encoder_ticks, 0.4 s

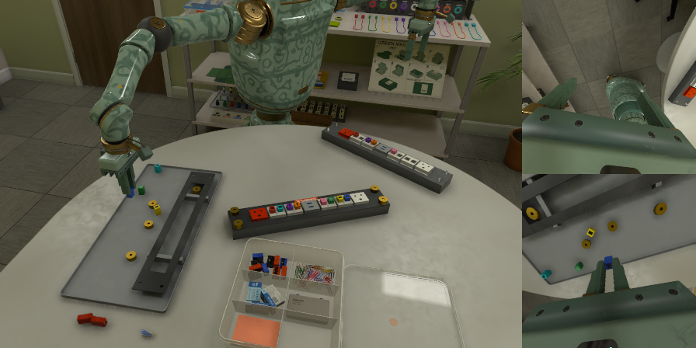R joints 67 104 -88 55 -88 83 -104, 190 -787 113, -1 0 -100, 45 -90 -1, 14. L joints 106 65 -83 120 139 -122 97, 434 293 234, 0 0 -100, 0 -100 0, 110. Torso joints 254. Base. Camera 968 -1161 763, -53 60 -61, 75 67 1
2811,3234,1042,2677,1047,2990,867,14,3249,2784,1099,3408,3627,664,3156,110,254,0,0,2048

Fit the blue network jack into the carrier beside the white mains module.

2811,3232,1039,2673,1049,2990,864,7,3251,2783,1099,3409,3628,664,3158,110,254,40,33,2005
